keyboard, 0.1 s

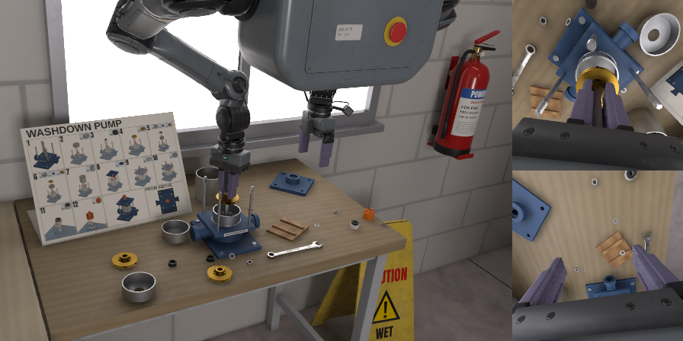R 213 584 1380, 1 100 0, 48 0 -88, 94. L -20 649 1241, 0 100 0, -86 0 52, 17. Base. Camera 1570, 4 42 91, 100 -9 0

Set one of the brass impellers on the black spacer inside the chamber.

L> f2 z11
